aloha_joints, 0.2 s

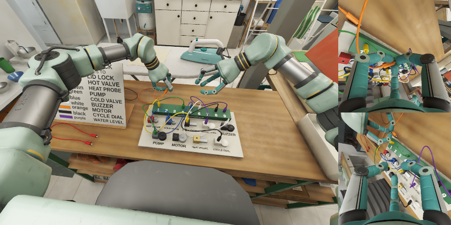R joints 75 36 -64 85 -97 87 -72, 564 -76 1029, 0 71 -70, 0 -70 -71, 34, tips 0 -25 147, 21 12 147, -21 12 147. L joints 88 26 -93 73 -100 77 5, 621 75 944, 10 -39 -92, 94 -26 21, 10, tips 0 12 132, 12 -5 133, -13 -7 133. Torso joints 377. Base. Camera 103 8 1406, 62 7 -78, 12 -99 0
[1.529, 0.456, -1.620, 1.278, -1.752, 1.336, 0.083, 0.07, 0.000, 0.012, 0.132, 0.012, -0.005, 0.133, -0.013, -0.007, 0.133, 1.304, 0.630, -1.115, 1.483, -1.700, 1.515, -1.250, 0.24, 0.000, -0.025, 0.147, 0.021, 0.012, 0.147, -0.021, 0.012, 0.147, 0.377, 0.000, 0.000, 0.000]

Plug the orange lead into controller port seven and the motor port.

[1.484, 0.481, -1.553, 1.321, -1.728, 1.317, 0.508, 0.00, 0.000, 0.011, 0.131, 0.002, -0.004, 0.127, -0.003, -0.004, 0.127, 1.304, 0.630, -1.115, 1.483, -1.701, 1.514, -1.250, 0.24, 0.000, -0.025, 0.146, 0.022, 0.013, 0.147, -0.021, 0.012, 0.147, 0.377, 0.000, 0.000, 0.000]
